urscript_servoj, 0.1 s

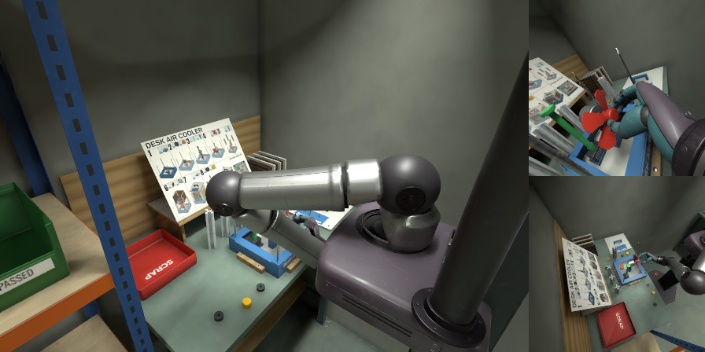R joints -26 101 -19 122 55 -83 117, 401 -159 140, 94 -5 -35, 0 -99 15, 20, tips 15 27 124, 24 62 125, 6 62 125, -10 43 56, -22 42 51. Torso joints 922. Base. Camera -20 521 735, 55 -70 -46, -78 -63 1
servoj([-0.4604, 1.7577, -0.3353, 2.1315, 0.9652, -1.4502, 2.0492])
rq_move(202)
set_thumb([0.015, 0.027, 0.124])
set_index([0.024, 0.062, 0.125])
set_middle([0.006, 0.062, 0.125])
set_ring([-0.010, 0.043, 0.056])
set_little([-0.022, 0.042, 0.051])
set_torso([0.922])
set_base([0.000, 0.000, 0.0000])

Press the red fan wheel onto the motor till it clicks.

servoj([-0.4608, 1.8020, -0.3252, 2.0988, 1.0075, -1.5006, 2.0956])
rq_move(242)
set_thumb([0.018, 0.047, 0.118])
set_index([0.022, 0.051, 0.122])
set_middle([0.006, 0.054, 0.122])
set_little([-0.021, 0.042, 0.051])
